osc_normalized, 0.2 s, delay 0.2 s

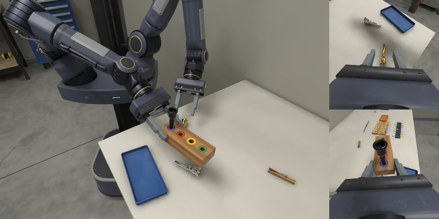R 516 324 152, 60 62 -51, 74 -68 4, 56. L 336 367 73, 74 -24 -63, -30 -95 0, 52. Camera 923 344 544, -78 -7 -62, -5 100 -5

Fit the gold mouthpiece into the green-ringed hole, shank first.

[0.000, 0.000, -0.001, 0.000, 0.000, 0.000, 0.18, 0.069, -0.022, -0.120, 0.000, 0.000, 0.000, 0.20]
